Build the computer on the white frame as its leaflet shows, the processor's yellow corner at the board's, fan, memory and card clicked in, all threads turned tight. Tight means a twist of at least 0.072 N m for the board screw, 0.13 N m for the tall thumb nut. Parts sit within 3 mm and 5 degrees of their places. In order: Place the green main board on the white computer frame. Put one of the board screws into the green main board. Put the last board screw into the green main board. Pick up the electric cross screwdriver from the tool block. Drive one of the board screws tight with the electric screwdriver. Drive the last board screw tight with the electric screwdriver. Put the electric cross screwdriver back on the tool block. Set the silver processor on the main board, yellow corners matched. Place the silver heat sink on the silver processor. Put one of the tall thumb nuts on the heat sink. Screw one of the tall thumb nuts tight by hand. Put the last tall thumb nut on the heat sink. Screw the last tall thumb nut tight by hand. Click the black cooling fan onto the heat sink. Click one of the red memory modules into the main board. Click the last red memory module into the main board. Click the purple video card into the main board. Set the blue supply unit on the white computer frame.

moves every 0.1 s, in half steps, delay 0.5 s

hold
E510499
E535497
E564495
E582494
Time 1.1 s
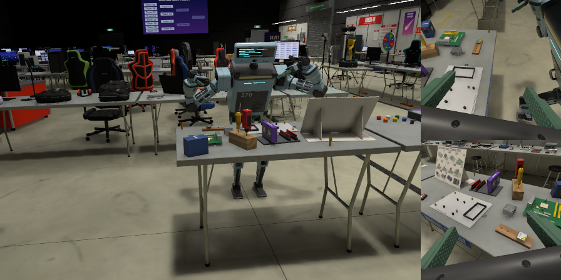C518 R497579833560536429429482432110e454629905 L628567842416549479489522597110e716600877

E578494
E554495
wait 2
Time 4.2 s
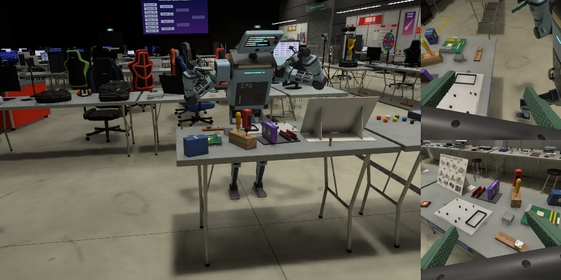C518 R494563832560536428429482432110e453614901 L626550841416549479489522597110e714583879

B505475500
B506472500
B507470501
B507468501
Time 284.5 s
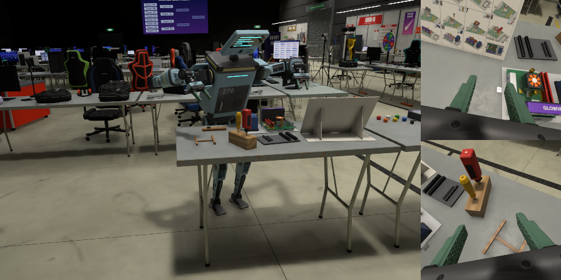C518 R492585724558567454438500422079e401567796 L666585813502567426400500497046e659553930

done
